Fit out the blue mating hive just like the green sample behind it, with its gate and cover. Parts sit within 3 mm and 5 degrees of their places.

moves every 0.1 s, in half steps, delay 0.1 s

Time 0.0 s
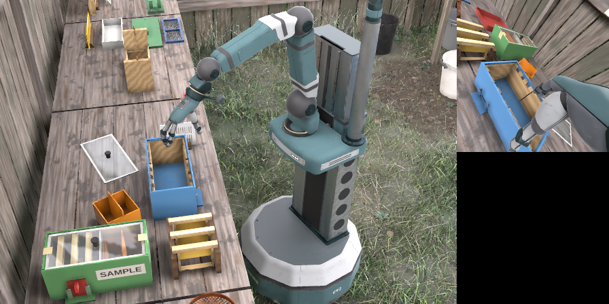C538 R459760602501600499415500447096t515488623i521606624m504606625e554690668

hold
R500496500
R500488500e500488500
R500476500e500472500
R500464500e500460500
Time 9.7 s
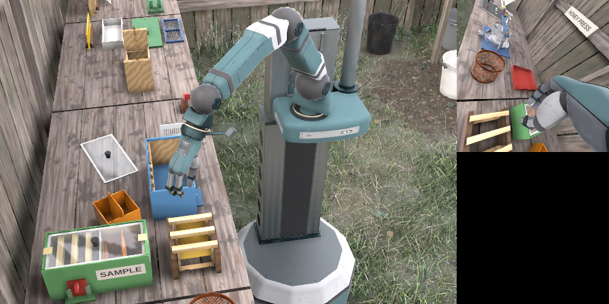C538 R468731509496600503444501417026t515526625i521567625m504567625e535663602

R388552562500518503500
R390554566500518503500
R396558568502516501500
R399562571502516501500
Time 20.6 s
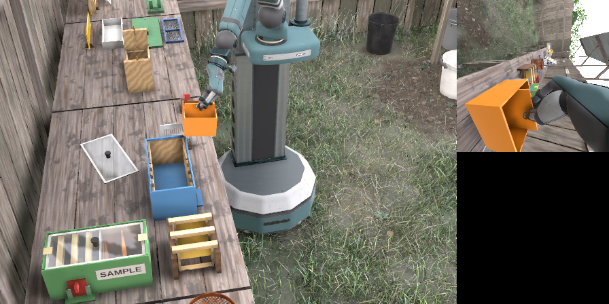C538 R472748632437574476529494405000t515538625i521554626m505552625e522660740

B464500502
B470500502
B477500501
B483500501
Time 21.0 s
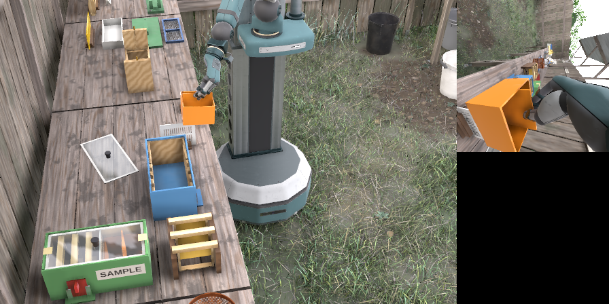C538 R469747648438574476530494405000t515538625i521554626m505552625e519660756

B490500500
B497500498
B501500488
B502500471
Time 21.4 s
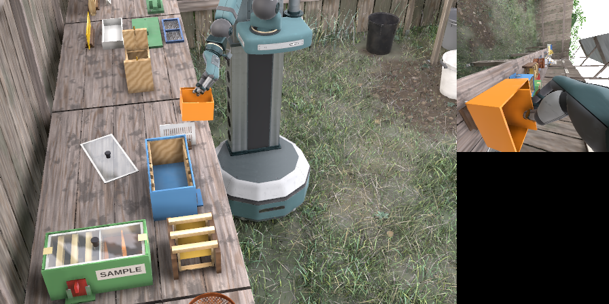C538 R468747652438574476530494405000t515538625i521554626m505552625e518660760

R496498501 B502500454
R494498503 B503500441
B504499435
R500500500 B504499433
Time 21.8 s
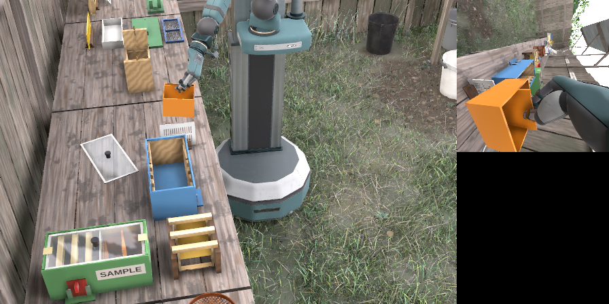C538 R449747660435574484518494402000t515538625i521554626m505552625e512660762

B504500437
B503500446
B502500459
R503498499 B501500476
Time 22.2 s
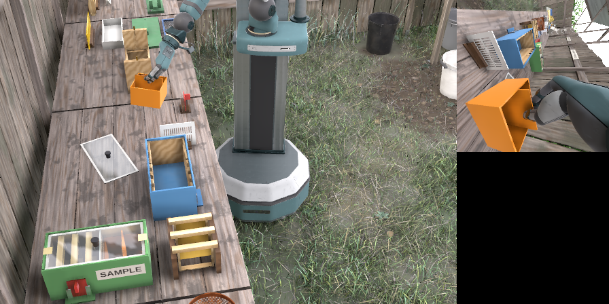C538 R421748677433574496499495400000t515538625i521554626m505552625e502660765

hold
R503498499
hold
hold
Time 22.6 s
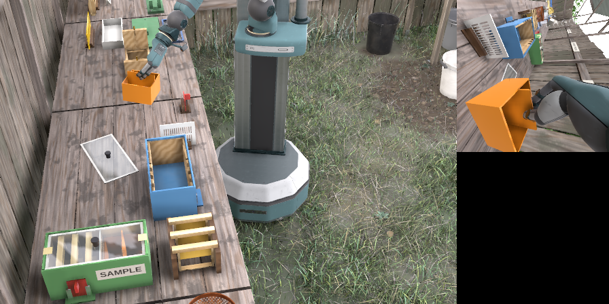C538 R416748681433574499495494400000t515538625i521554626m505552625e500660766

hold
R508498473500496500500
R517498444500492500500
R524498414502488501500
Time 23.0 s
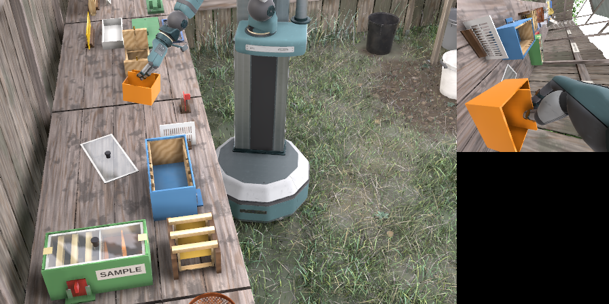C538 R417747679433574498497494400000t515538625i521553626m505552625e500661764

R530498393502484501500
R535496380500482500500
R542496374500482500500
R549496375500482500500
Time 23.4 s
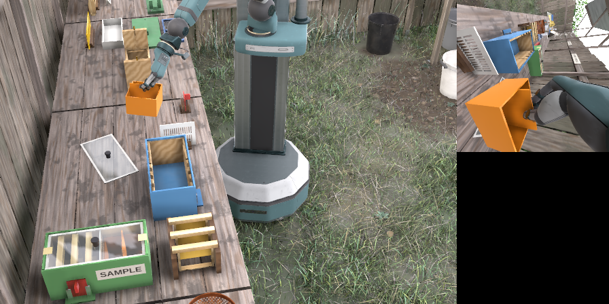C538 R422747657434574492508496400000t515538625i521554626m505552625e498667754

R555496376500482500500
R560496378500484500500
R563496382500484500500
R562498390500484500500
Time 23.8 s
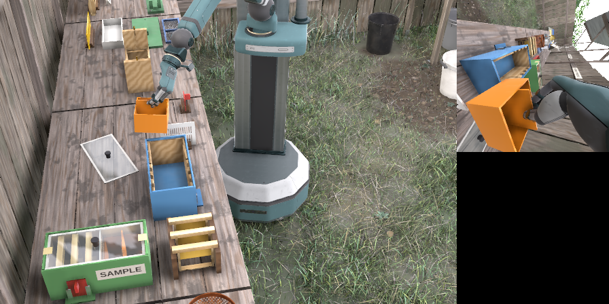C538 R433747630436575484520497402000t515538625i521554626m505552625e498678740

R556498402500486500500
R542496427500490500500
R529496452499494502500
R518498475497496501500
